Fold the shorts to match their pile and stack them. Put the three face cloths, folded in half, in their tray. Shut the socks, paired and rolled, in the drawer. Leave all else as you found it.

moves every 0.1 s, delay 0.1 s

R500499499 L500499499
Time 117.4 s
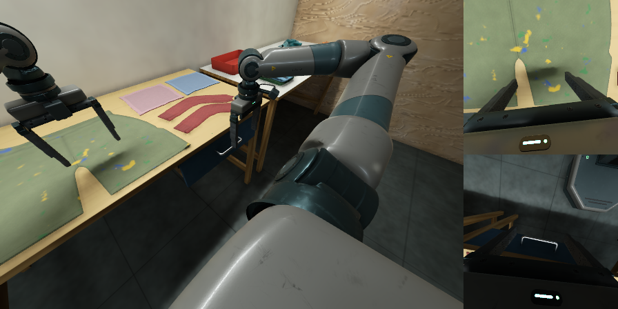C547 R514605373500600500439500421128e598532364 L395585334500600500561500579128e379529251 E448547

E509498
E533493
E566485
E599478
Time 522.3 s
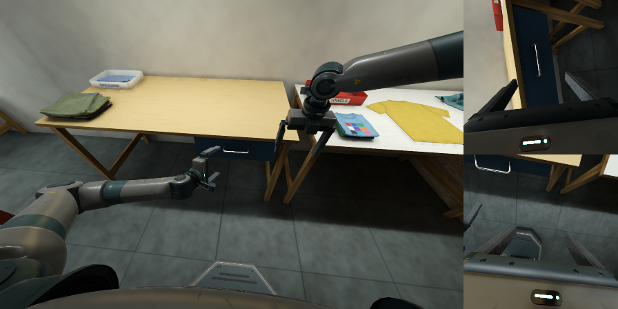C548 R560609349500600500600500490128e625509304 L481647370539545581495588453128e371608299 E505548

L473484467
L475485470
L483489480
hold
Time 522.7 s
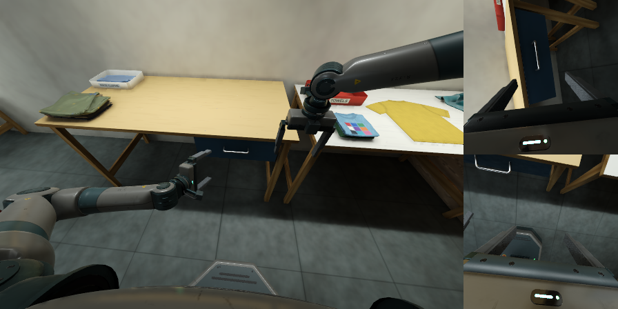C548 R560609349500600500600500490128e625509304 L472642360539545581495588453128e362604292 E505548

hold
hold
hold
hold
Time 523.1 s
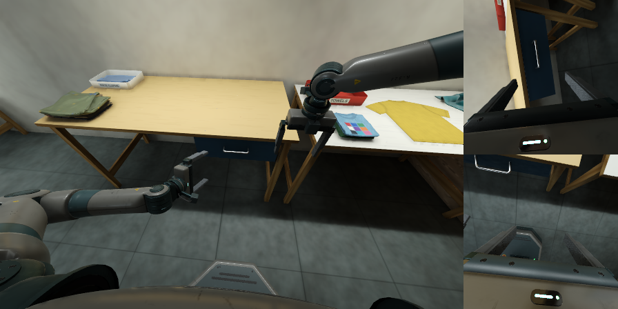C548 R560609349500600500600500490128e625509304 L471642359539545581495588454128e361603291 E505548

E512492
E538475
E568456
E587444
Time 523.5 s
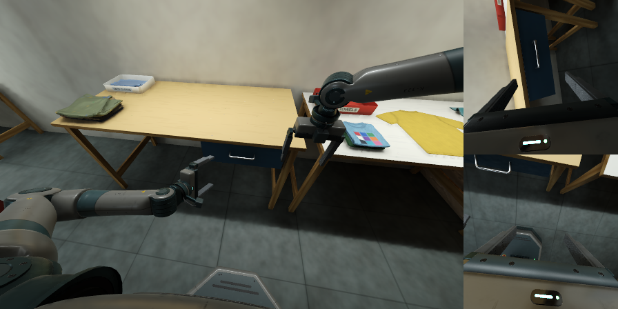C544 R574611340500600500598500478128e633511287 L487643360549545575489588454128e370605307 E512543

E584446
E560462
hold
hold
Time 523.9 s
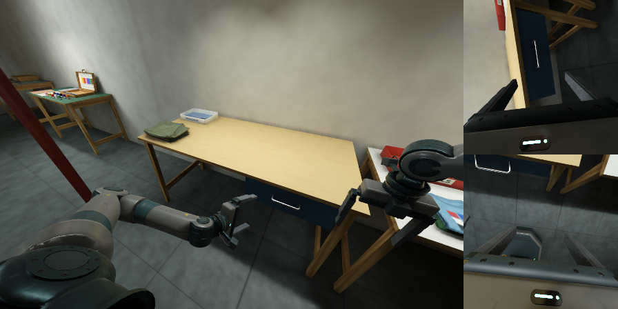C533 R603614312500600500587500451128e644515245 L525647357568545558477588460128e398609340 E529533

hold
hold
hold
hold
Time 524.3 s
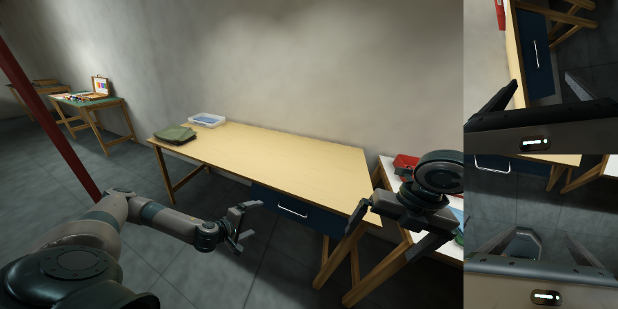C532 R604615310500600500586500449128e644515243 L527647357569545557476588460128e399609341 E530532

hold
hold
hold
hold
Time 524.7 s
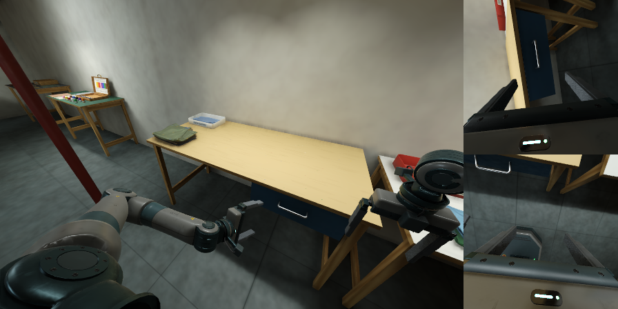C532 R604615310500600500586500449128e644515243 L527647357569545557476588460128e399609341 E530532

hold
hold
hold
hold
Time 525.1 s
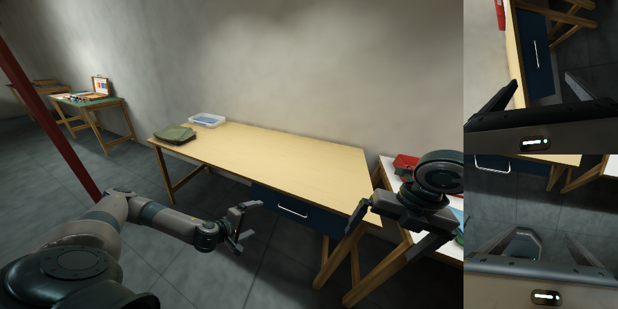C532 R604615310500600500586500449128e644515243 L527647357569545557476588460128e399609341 E530532

done
